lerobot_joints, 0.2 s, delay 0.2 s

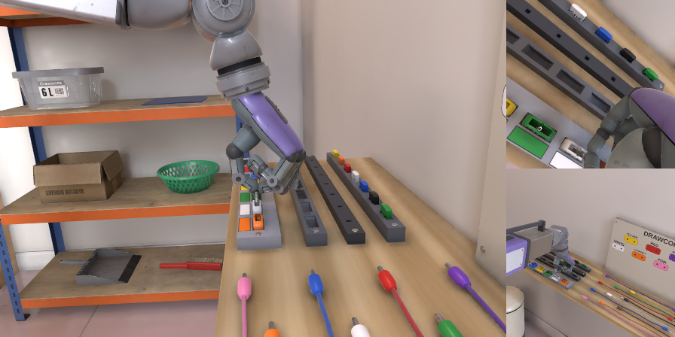R joints -21 77 129 -5 -64 14, 629 228 35, -38 -8 -92, 91 13 -39, 0, tips 18 40 104, 20 53 102, 7 34 77, -8 30 69, -17 31 62. Torso joints 697. Base. Camera 740 -242 212, -22 94 -28, 98 21 -5
{"j1.pos": -21.1, "j2.pos": 77.5, "j3.pos": 129.4, "j4.pos": -4.8, "j5.pos": -63.8, "j6.pos": 13.5, "grip.pos": 0, "thumb_x.pos": 17.5, "thumb_y.pos": 40.4, "thumb_z.pos": 103.9, "index_x.pos": 19.7, "index_y.pos": 53.0, "index_z.pos": 102.3, "middle_x.pos": 6.9, "middle_y.pos": 33.7, "middle_z.pos": 76.9, "ring_x.pos": -8.2, "ring_y.pos": 29.7, "ring_z.pos": 68.7, "little_x.pos": -17.4, "little_y.pos": 30.6, "little_z.pos": 61.6, "t1.pos": 696.5, "forward.pos": 0.0, "left.pos": 0.0, "turn_left.pos": 0.0}

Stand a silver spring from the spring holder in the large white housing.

{"j1.pos": -20.7, "j2.pos": 77.0, "j3.pos": 130.3, "j4.pos": -4.7, "j5.pos": -63.3, "j6.pos": 13.3, "grip.pos": 0, "thumb_x.pos": 18.2, "thumb_y.pos": 42.3, "thumb_z.pos": 102.3, "index_x.pos": 19.7, "index_y.pos": 51.1, "index_z.pos": 101.3, "middle_x.pos": 6.9, "middle_y.pos": 33.6, "middle_z.pos": 76.7, "ring_x.pos": -8.3, "ring_y.pos": 29.9, "ring_z.pos": 67.7, "little_x.pos": -16.4, "little_y.pos": 30.7, "little_z.pos": 62.8, "t1.pos": 696.6, "forward.pos": 0.1, "left.pos": 0.0, "turn_left.pos": 0.0}
